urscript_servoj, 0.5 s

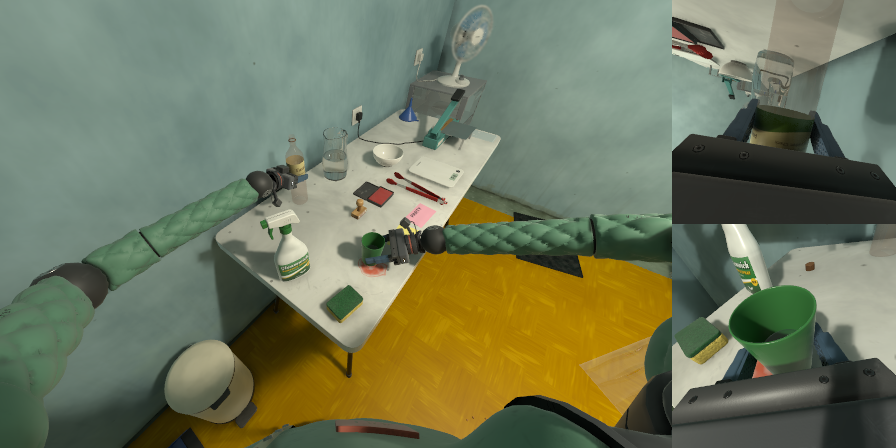R joints 68 63 -108 111 -5 24 -120, 631 -181 48, 16 93 -34, 99 -17 -1, 67. L joints 54 33 -67 88 35 -23 28, 976 40 131, 73 -57 -37, 61 79 0, 64. Torso joints 690. Camera 143 -12 709, 68 -8 -73, -12 -99 0
servoj([1.1931, 1.0957, -1.8792, 1.9316, -0.0920, 0.4151, -2.0959]) # right
rq_move(101) # right
servoj([0.9439, 0.5846, -1.1753, 1.5325, 0.6052, -0.4036, 0.4848]) # left
rq_move(108) # left
set_torso([0.690])

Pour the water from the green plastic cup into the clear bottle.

servoj([1.3248, 1.1022, -1.9366, 1.9728, -0.0825, 0.3873, -2.0167]) # right
rq_move(107) # right
servoj([0.9423, 0.5861, -1.1736, 1.5339, 0.6092, -0.3995, 0.4868]) # left
rq_move(115) # left
